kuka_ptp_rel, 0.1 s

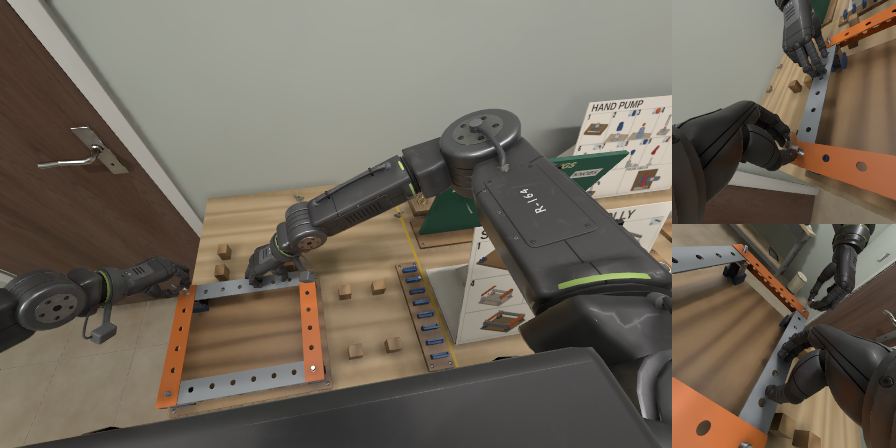R joints 87 13 -118 103 75 -25 7, 375 102 97, 0 1 -100, 0 100 1, 40, tips 12 12 104, 20 65 105, 6 65 105, -8 34 55, -18 32 50. L joints 94 91 -126 126 79 -24 -13, 374 291 123, 5 -5 -100, -71 70 -7, 9, tips 13 -29 104, 20 -50 105, 6 -50 105, -8 -35 47, -18 -35 43. Torso joints 784. Base. Head -9 54. Camera 123 -10 644, 57 -9 -81, -15 -99 0

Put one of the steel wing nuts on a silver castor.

R: GRIP(39.9)
R: SET_thumb({thumb_x 0.9, thumb_y 0.6, thumb_z 0.2})
L: PTP_REL {A1 -0.06, A2 0.08, A3 0.04, A4 0.17, A5 -0.27, A6 -0.02, A7 0.24}
L: GRIP(0.0)
